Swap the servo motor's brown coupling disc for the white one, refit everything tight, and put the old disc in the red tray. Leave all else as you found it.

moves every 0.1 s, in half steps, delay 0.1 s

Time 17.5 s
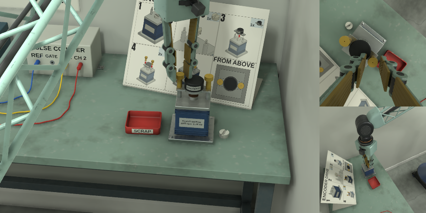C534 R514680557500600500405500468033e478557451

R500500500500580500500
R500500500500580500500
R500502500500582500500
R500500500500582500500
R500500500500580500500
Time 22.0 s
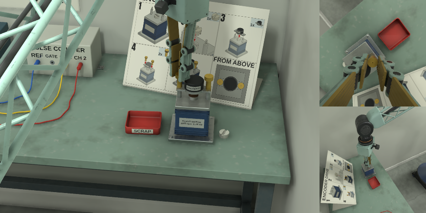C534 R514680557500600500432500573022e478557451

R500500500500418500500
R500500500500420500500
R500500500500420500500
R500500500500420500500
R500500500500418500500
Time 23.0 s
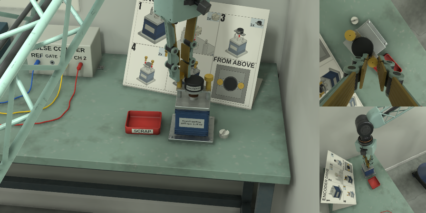C534 R514680557500600500424500435022e478557451

R498500500500418500500
R498500500500418500500
R500500500500418500500
R500500500500418500500
R498500500500420500500
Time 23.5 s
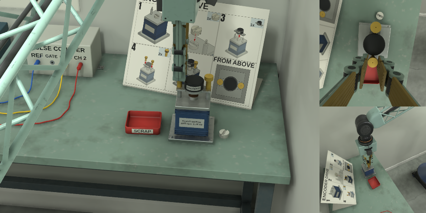C534 R514680557500600500491500400022e478557451

R498500500500420500500
R498500500500420500500
R498500500500418500500
R498500500500418500500
R498500500500424500500
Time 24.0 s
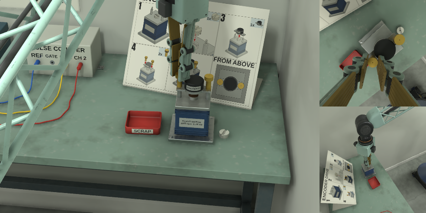C534 R514680557500600500562500422022e478557451

R498500500500454500500
R498500500500484500500
hold
hold
R500500500500504500510
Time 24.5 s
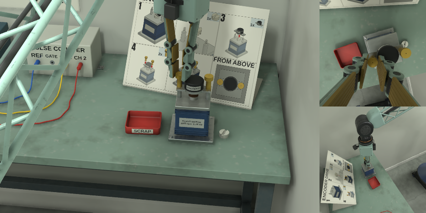C534 R514680557500600500586500449022e478557451

R500500500500512500500
R498500500500540500500
R500500500500568500500
R500500500500580500500
R500500500500582500500
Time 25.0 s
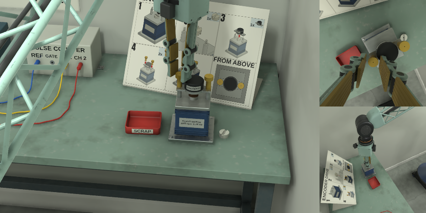C534 R513680557500600500569500427033e478556451

R500498500500582500500
R500498500500582500500
R500500500500580500500
R500500500500580500500
R500500500500582500500
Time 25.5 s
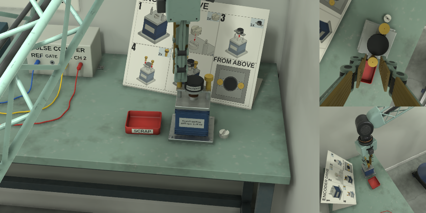C534 R513680557500600500499500400033e478556451

R500500500500582500500
R500500500500582500500
R500500500500580500500
R500500500500580500500
R500500500500582500500
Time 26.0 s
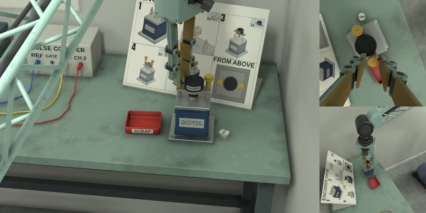C534 R513680557500600500430500429033e478556451

R500500500500582500500
R500500500500580500500
R500500500500580500500
R500500500500582500500
R500500500500582500500
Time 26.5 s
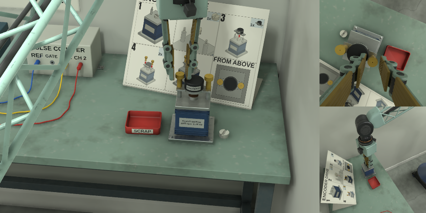C534 R513680557500600500400500497033e478556451

R500500500500580500500
R500500500500580500500
R500500500500582500500
R500500500500582500500
R500500500500580500500
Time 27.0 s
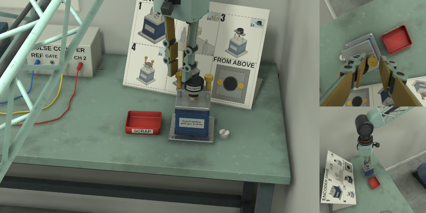C534 R514680557500600500426500567033e478557451

R500500500500580500500
R500500500500580500500
R500500500500582500500
R500500500500582500500
R500500500500580500500
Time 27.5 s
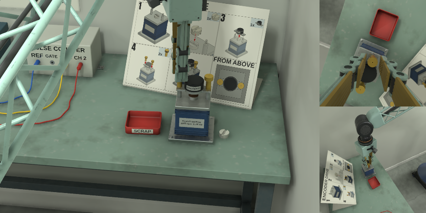C534 R514680557500600500493500600033e478557451

R500502500500580500500
R500500500500582500500
R500500500500582500500
R500500500500580500500
R500500498500580500500
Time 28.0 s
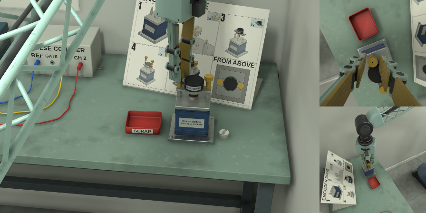C534 R514680557500600500570500571033e478557451

R500500500500582500500
R500500500500582500500
R500500500500580498500
R500500500500574498500
R498500500500546500500
